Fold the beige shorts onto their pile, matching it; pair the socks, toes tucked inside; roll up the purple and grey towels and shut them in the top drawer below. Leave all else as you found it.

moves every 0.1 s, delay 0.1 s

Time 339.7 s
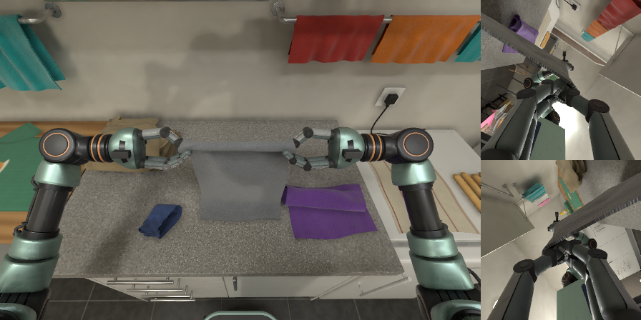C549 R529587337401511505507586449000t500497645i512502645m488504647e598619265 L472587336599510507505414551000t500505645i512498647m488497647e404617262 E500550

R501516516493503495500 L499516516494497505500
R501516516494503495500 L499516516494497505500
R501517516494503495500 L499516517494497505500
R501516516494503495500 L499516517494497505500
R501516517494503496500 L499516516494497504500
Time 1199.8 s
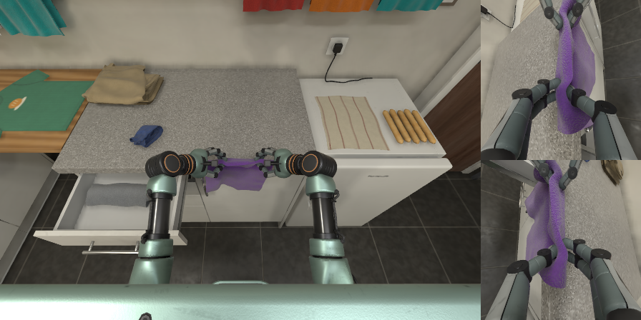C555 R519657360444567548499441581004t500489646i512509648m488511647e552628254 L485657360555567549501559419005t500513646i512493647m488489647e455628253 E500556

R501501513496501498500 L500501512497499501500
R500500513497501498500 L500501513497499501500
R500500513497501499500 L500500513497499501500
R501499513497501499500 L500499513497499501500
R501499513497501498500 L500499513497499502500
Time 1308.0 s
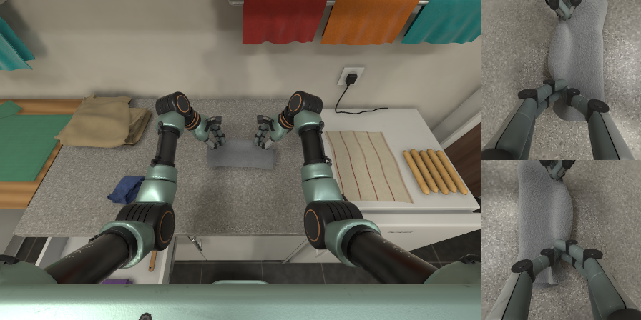C555 R519653379453587516499481598000t500493646i512498646m488508648e551613290 L483653378547587518501520402000t500506646i512501646m488492649e453614289 E500556

R500494496501500502500 L500494496
R501491494500499502500 L500491494500501498500
R501490493500499503500 L500489493500501497500
R500489492500499503500 L499489493500501497500
R500490492500499503500 L499490492500500497500
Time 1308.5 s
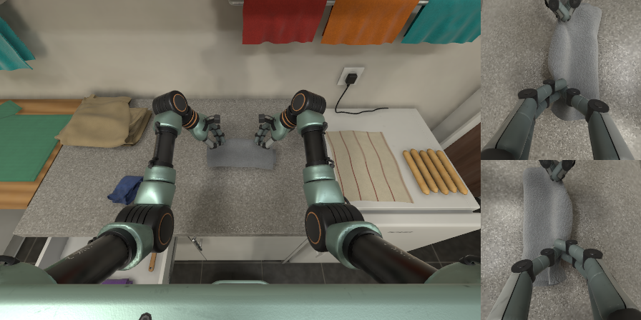C555 R519649376449585516499481598000t500493646i512498646m488508648e552615288 L483649376550585518500520402000t500506646i512501646m488492649e452615287 E500556

R500489492500500503500 L499490492500500497500
R501490491500500503500 L500490491500501497500
R500490491499499503500 L500490491500501497500
R500491491500499503500 L500490491500501497500
R500490491500499503500 L500491491500501497500
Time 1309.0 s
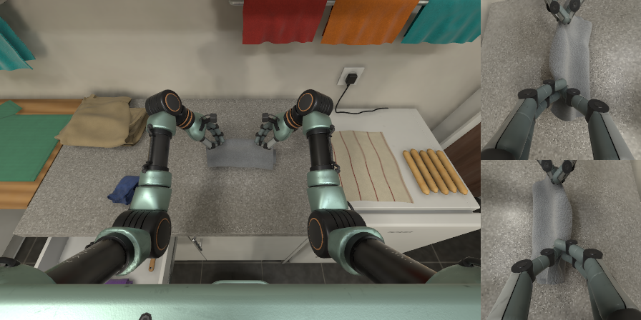C555 R519645373445582515499481598000t500493646i512498646m488508648e554616286 L483645373554582517501520402000t500506646i512501646m488492649e450617285 E500556

R501491490500499503500 L500491490500501496500
R500491490500499504500 L500492489500501496500
R500492489500499504500 L499491489500501496500
R500492489500500504500 L499492489500501497500
R501493489500500503500 L500493489500500497500
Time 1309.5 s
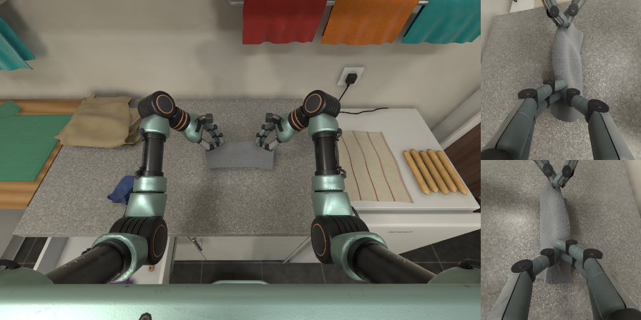C555 R519640368440578515499481598000t500493646i512498646m488508648e556619283 L483640367560578516500520402000t500505646i512501646m488492649e448619282 E500556

R501494489500499503500 L500493489501500497500
R500494489501499503500 L500494488501501497500
R500494488501499503500 L500495488501501497500
R500494488501499503500 L500495488500501497500
R500496490 L500496490500501497500
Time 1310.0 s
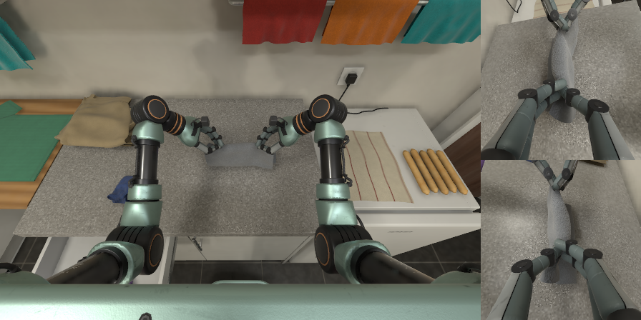C555 R519637363436575515499479598000t500493646i512498646m488508648e558621279 L483638362564575517501522402000t500505646i512500646m488492649e446622277 E500556

R500498493500500502500 L500497494
L500498496
L500499498
R500499499
hold
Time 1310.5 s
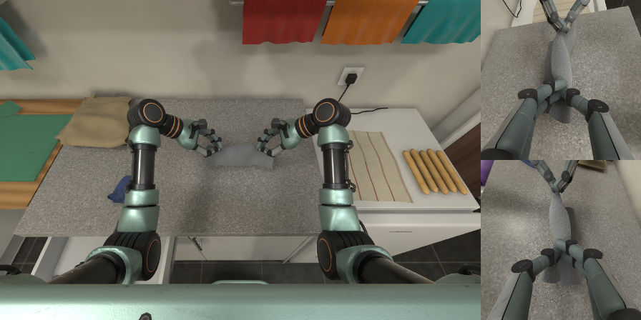C555 R519637361434574515499479598000t500493646i512498646m488508648e558622277 L483637360565574517500522402000t500505646i512500646m488493648e446622276 E500556

hold
Lm500517492
hold
L500499500
hold
hold
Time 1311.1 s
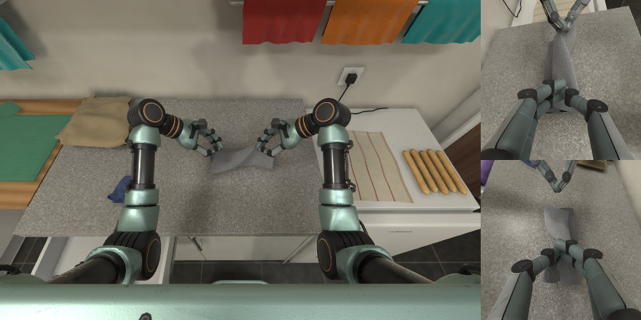C555 R519637361434574515499479598000t500493646i512498646m488508648e558622277 L483637360566574516500522402000t500503645i512500646m488498646e446622276 E500556

hold
Lt500502500i500496500m500498500
hold
Lm500498500
Lt500495497i500503498m500504498
Lt500495498
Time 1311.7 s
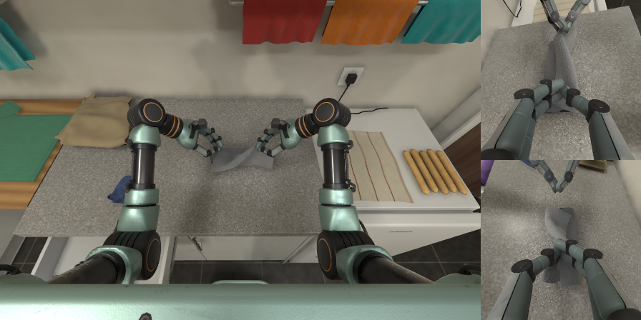C555 R519637361434574515499479598000t500493646i512498646m488508648e558622277 L483637360565574517500522402000t500505645i512497646m488496646e446622276 E500556

Lt500498500i500501500m500502500
Lt500498500i500501500m500501500
Lt500499500i500501500
Lt500500499i500501500m500500499
Lt500500499i500501500
hold
Lt500498499m500502499
Lt500497499i500501499
hold
hold
hold
hold
hold
hold
Lt500499500
Li500501500
hold
Lt500499499
Li500501500m500501500
hold
Lm500502499
Lm500502499
hold
hold
Lt500498499
hold
hold
hold
hold
hold
hold
Li500502499
hold
hold
Li500501500
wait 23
Li500500499
hold
hold
Li500501499
L500500499t500501500i500499500m500500499
L501501499500500501500t500514502i500486502m500486502
L503502500499501502500t500528502i500475503m500468502
L506503501498501502500t500537501i500464501m500464501
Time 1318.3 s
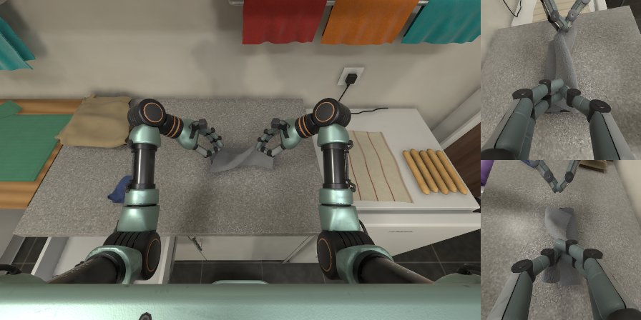C555 R519637361434574515499479598000t500493646i512498646m488508648e558622277 L483638361565574516500521402005t500512646i512490647m488490647e447622277 E500556

L506504501497501503500t500528499m500473499
L506505501497502503500i500482498m500485498
L506505501498502503500
L506506500498501502500
L506505500498501502500
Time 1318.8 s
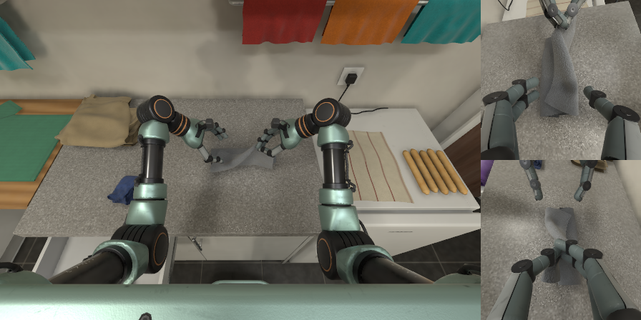C555 R519637361434574515499479598000t500493646i512498646m488508648e558622277 L486641361562578511496517401071t500545646i512457647m488457647e451620279 E500556

L506505500498501502500
L506505501499501502500
L506506501499502502500
L506505500499502502500
L506505500499501502500
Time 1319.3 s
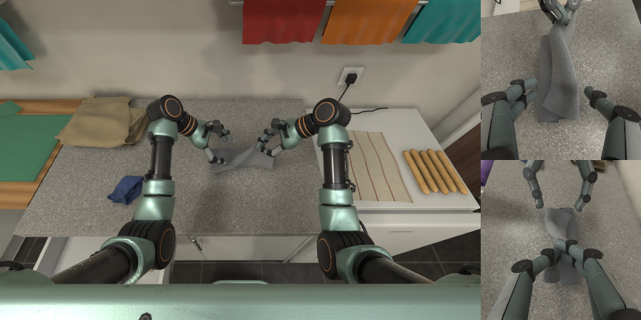C555 R519637361434574515499479598000t500493646i512498646m488508648e558622277 L490644362559580507493513401072t500545646i512456647m488456646e454618282 E500556

L505505500
L505505500499501501500
L506506500499501501500
L506506500499501502500
L505506499499501501500
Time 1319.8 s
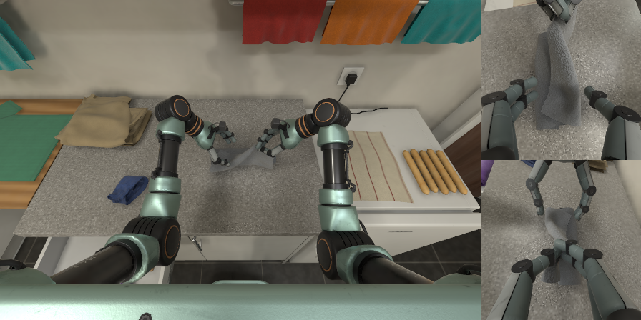C555 R519637361434574515499479598000t500493646i512498646m488508648e558622277 L493648363557582504491511401072t500545646i512456647m488456646e457617283 E500556

L505506499498501500500
L505506499498501500500
L505506500498501500500
L504506500498501499500
L504506499498501499500
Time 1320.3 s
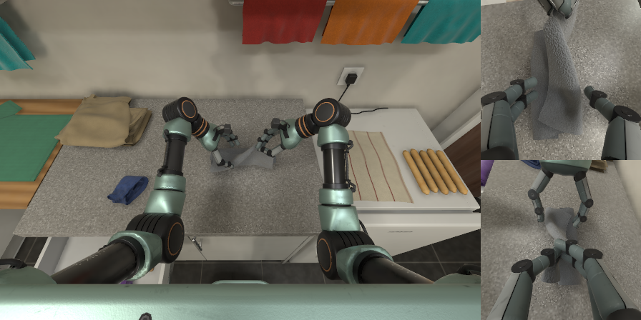C555 R519637361434574515499479598000t500493646i512498646m488508648e558622277 L495651363557582500489507401072t500545646i512456647m488456646e458616284 E500556

L504506499498501500500
L505507499498501500500
L505507499498501500500
L504506499498501500500
L503505499498500500500
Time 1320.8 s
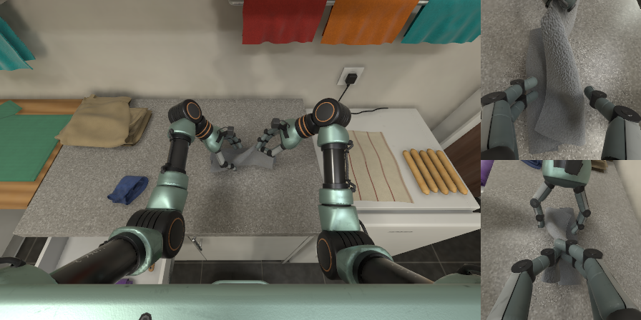C555 R519637361434574515499479598000t500493646i512498646m488508648e558622277 L498655363558582496487504401072t500545646i512456647m488456646e459614286 E500556

L502505499
L502503499499500500500
hold
L500499499
hold
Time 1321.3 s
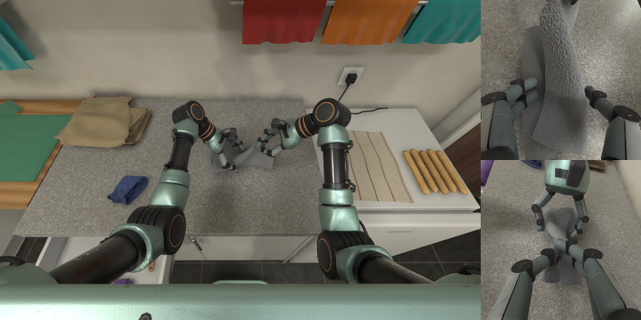C555 R519637361434574515499479598000t500493646i512498646m488508648e558622277 L499657363558582494487501401072t500545646i512456647m488456646e459614287 E500556

hold
L502500498501501498500
L505501496501502496500
L508501496500502495500
L508501497499502496500
L506500498
hold
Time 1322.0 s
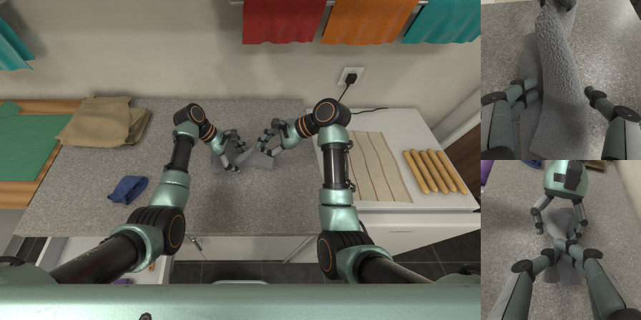C555 R519637361434574515499479598000t500493646i512498646m488508648e558622277 L502658362562578492484502401072t500545646i512456647m488456646e459614287 E500556

hold
hold
L499499498499500500500t500492500i500508500m500509500
L499499497499500499500t500488500i500512500m500512500
L499499496t500488500i500512500m500512500
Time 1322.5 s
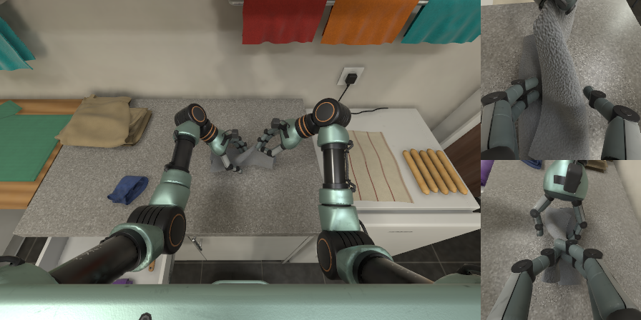C555 R519637361434574515499479598000t500493646i512498646m488508648e558622277 L502658362563577491484501401059t500539646i512462647m488463647e459614287 E500556

L499499495t500499500i500501500m500501500
L499499495500501499500t500495499i500504499m500504499
L499499495499501499500t500496500i500504500m500503500
L499499495t500495500m500505500
L500499495t500499500i500501500m500500501
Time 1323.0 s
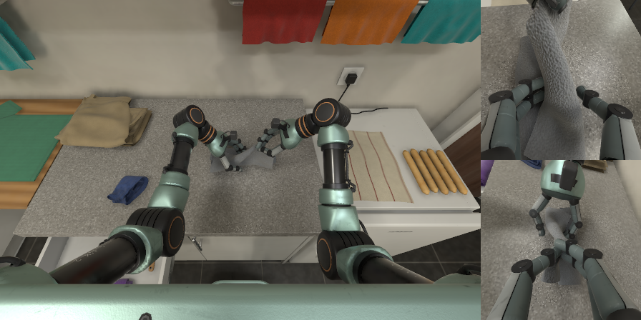C555 R519637361434574515499479598000t500493646i512498646m488508648e558622277 L502658360563577490484500401044t500531645i512470646m488470646e458615286 E500556

L500499496500500499500t500493498i500505499m500505499
L499499496t500499500i500502500m500502500
L499499495499501499500t500495499i500504499m500505499
L499499495499501499500t500502501i500500501m500500501
hold
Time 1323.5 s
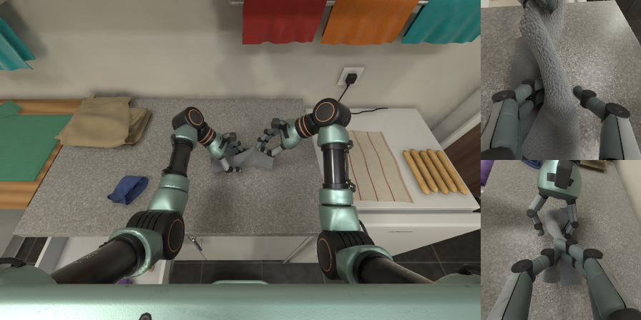C555 R519637361434574515499479598000t500493646i512498646m488508648e558622277 L502658358565575488483500402037t500527645i512473646m488473646e458616285 E500556

hold
L500499498
hold
L500499499
L500499501501499500500
L501499503
L502499505502500500500
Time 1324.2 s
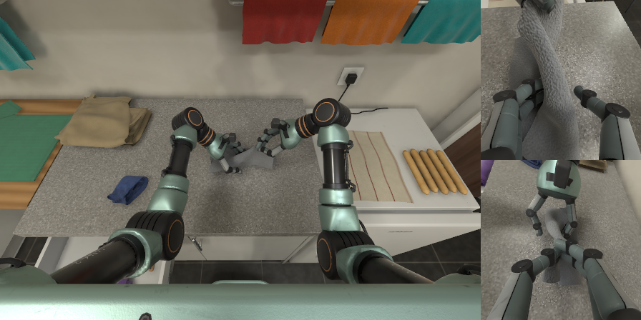C555 R519637361434574515499479598000t500493646i512498646m488508648e558622277 L502658358565576489483500401040t500529645i512472647m488472647e458616285 E500556

L503498507502500500500
L504499507
L506499506501500500500
L507499505
L508498503500501499500
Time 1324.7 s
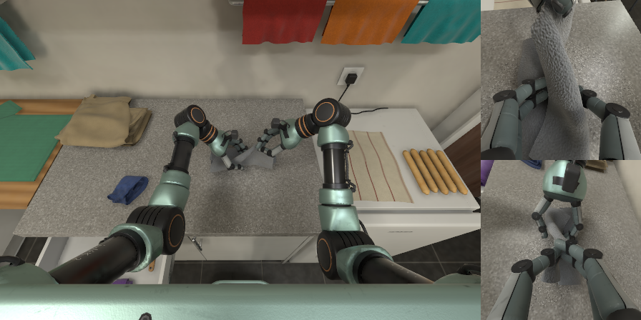C555 R519637361434574515499479598000t500493646i512498646m488508648e558622277 L504658362565576491483502401040t500529645i512472647m488472647e459613288 E500556

L508499502499501498500
L509499501498501498500
L508499499498501498500
L508499497498502498500
L507500494497502497500
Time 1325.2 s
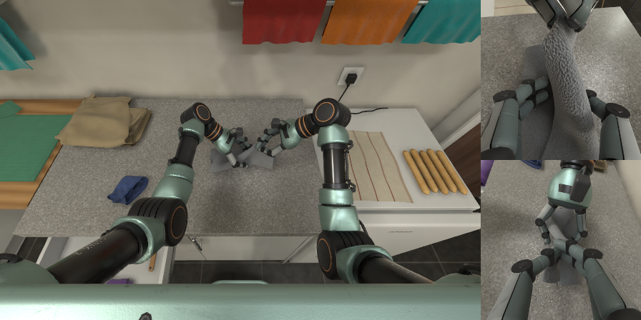C555 R519637361434574515499479598000t500493646i512498646m488508648e558622277 L508658363567573487481500402040t500529645i512472647m488472647e460610291 E500556

L505499492497502497500
L502500491498502497500
L501500490498502497500
L499500490498501498500
L497500490498501498500
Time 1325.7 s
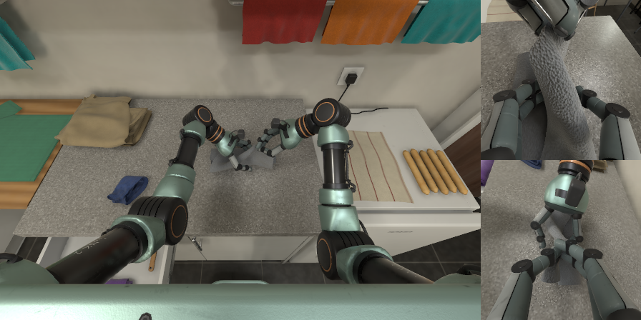C555 R519637361434574515499479598000t500493646i512498646m488508648e558622277 L511659359570569482478497403040t500529645i512472647m488472647e460611290 E500556

L497500492
L497500494
hold
hold
hold
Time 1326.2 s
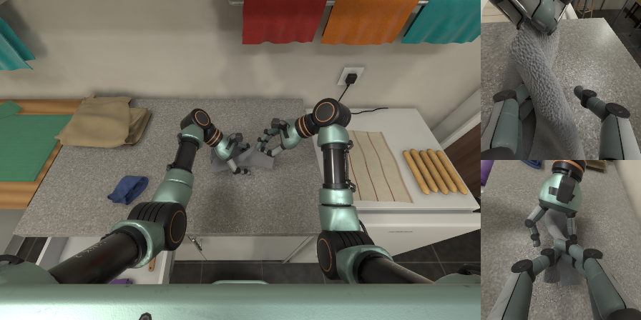C555 R519637361434574515499479598000t500493646i512498646m488508648e558622277 L510659357571568480477496403040t500529645i512472647m488472647e459612289 E500556

L499497497500500499500
L498495496501500498500
L496493494501500498500
L495492494501500497500
L495491495502499497500
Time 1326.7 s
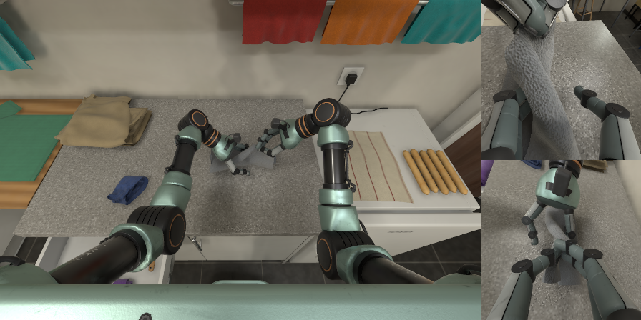C555 R519637361434574515499479598000t500493646i512498646m488508648e558622277 L508657355573566481477498403040t500529645i512472647m488472647e459614287 E500556

L494492495502499498500
L494492495502498499500
L493492495503498499500
L492492495504496499500
L492493496505495498500
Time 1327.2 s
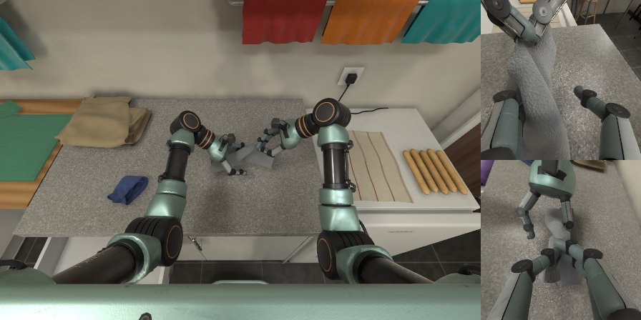C555 R519637361434574515499479598000t500493646i512498646m488508648e558622277 L505652353575565489482504402040t500529645i512472647m488472647e457618281 E500556

L492493496505496499500
L491492496504497501500
L491493497504497502500
L492494497504497503500
L492494497503497503500
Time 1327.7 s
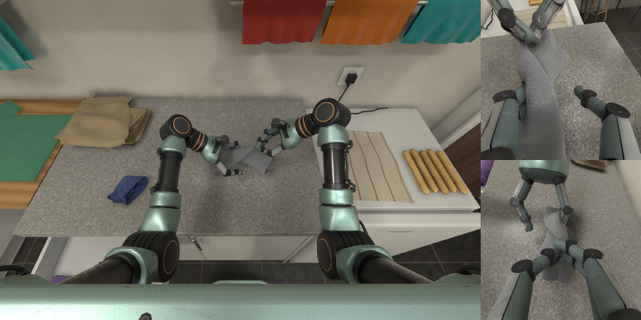C555 R519637361434574515499479598000t500493646i512498646m488508648e558622277 L501650352574567498488511401040t500529645i512472647m488472647e456622274 E500556

L491493497503496503500i500500499
L490494497504496503500
L490495497504496503500
L491495498504496503500
L491495498504496503500
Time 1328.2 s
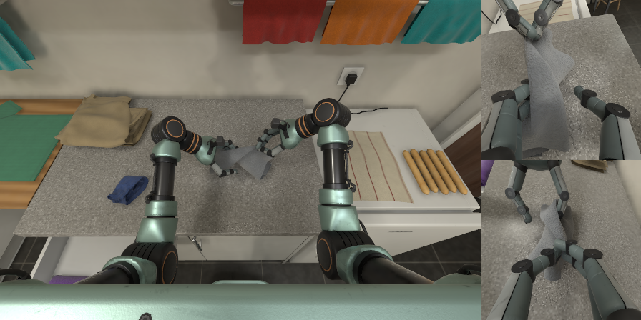C555 R519637361434574515499479598000t500493646i512498646m488508648e558622277 L495647352570571509494518402040t500529645i512472646m488472647e455624270 E500556

L490496499504496503500
L490496499503496503500
L490496499503496504500
L491497499503497503500
L493497499502498502500
